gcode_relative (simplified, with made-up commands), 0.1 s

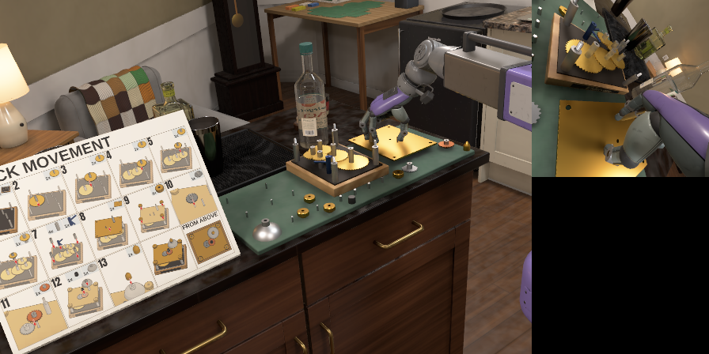R 762 137 47, 16 -10 -98, 43 90 -2, 55, tips 16 14 122, 23 72 123, 6 95 123, -8 28 64, -17 31 57. Base. Camera -411 626 599, 88 -13 -45, -21 -97 -12

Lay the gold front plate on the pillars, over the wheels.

G91 G1 X0.1 Y-0.1 Z0.7 A0.0 B0.0 C0.0 S1.4
